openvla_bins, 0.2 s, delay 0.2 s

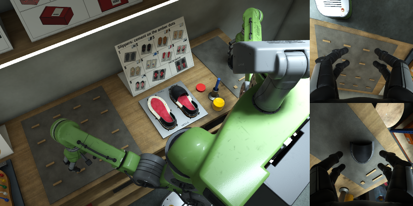R 484 -287 1498, 0 56 83, 98 15 -10, 88, tips 19 -52 146, 18 52 147, -18 51 147, -18 -52 147. L -288 231 1053, 0 55 84, -73 57 -37, 62, tips 19 39 147, 18 -39 147, -18 -39 146, -18 39 147. Base. Camera 1192, 0 -54 -84

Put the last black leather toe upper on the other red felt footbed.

128 130 130 128 128 128 180 128 128 128 128 128 128 128 128 128 128 128 128 128 128 128 128 128 128 126 128 128 128 128 128 128 128 128 128 128 128 128 128 128 128
